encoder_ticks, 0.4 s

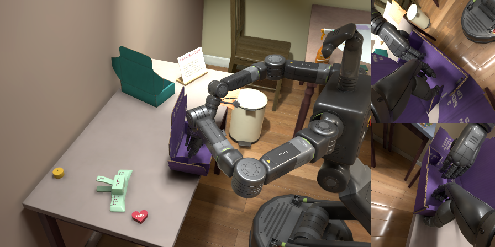R joints 95 -6 -94 59 108 -51 -33, 508 209 816, 1 3 -100, -1 100 3, 62, tips 15 8 125, 21 85 125, 4 84 125, -12 86 122, -28 88 109. L joints 95 70 -82 102 94 -77 -54, 482 365 857, 13 40 -91, -18 91 38, 31, tips 16 -29 123, 21 -68 124, 4 -81 124, -12 -77 121, -27 -79 109. Torso joints 187. Base. Camera -34 1243 1861, 41 -65 -64, -84 -54 2
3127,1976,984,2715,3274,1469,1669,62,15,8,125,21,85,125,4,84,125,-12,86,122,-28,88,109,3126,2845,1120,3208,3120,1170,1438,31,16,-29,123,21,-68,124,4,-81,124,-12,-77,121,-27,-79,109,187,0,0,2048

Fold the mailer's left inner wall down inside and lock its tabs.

3124,1967,974,2702,3271,1460,1667,63,15,9,124,21,86,125,4,86,126,-12,86,122,-28,87,109,3143,2855,1169,3098,3291,1092,1453,44,15,-17,125,21,-76,125,4,-76,125,-13,-77,121,-27,-79,109,187,0,0,2048
